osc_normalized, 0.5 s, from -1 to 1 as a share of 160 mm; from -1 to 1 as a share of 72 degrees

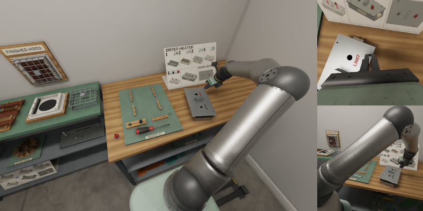R 516 -428 90, 44 7 -89, 15 -99 0, 8. Camera 6 122 641, 63 -24 -74, -35 -94 0

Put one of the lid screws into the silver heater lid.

[0.004, -0.002, -0.052, 0.000, 0.000, 0.000, 1.00]
